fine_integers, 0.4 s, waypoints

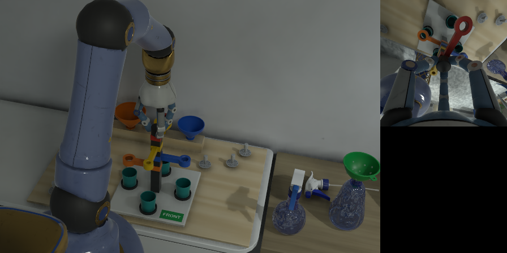R 446 -43 234, 0 0 -100, -7 -100 0, 22, tips 0 -20 146, 16 10 147, -16 10 146. Base. Camera -650 -339 1140, 77 15 -62, 23 -97 5
44585,-4304,23446,31373,-1167,46,2218,0,-1951,14612,1623,981,14673,-1582,1015,14601,0,0,0

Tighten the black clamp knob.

44602,-4165,23477,27968,-14250,26,823,0,-186,13739,-665,-500,13169,413,-376,13203,8,60,2
